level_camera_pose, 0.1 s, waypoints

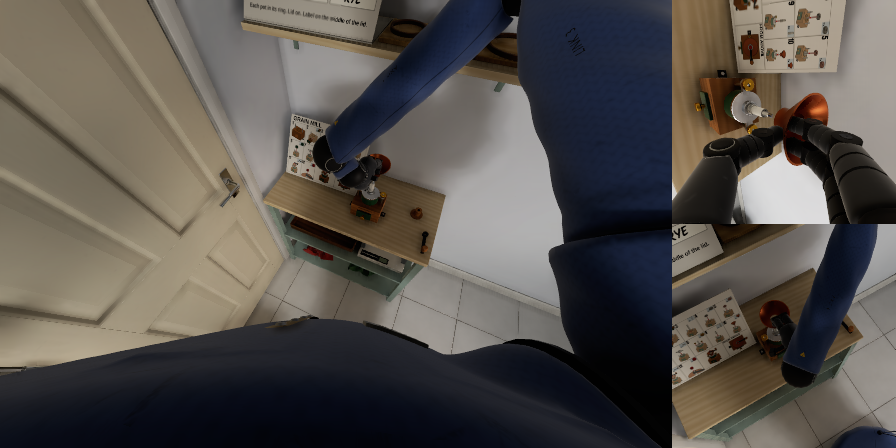R 136 635 607, 36 68 64, 34 -74 59, 0, tips 0 -11 175, 15 11 178, -15 12 178. Base. Camera 930, 0 86 52, 100 0 0
R534659402536568564534426559000t500500500i500500500m500500500 B500500500

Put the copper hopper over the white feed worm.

R534662402535567565533426558000t500521489i500482492m500482492
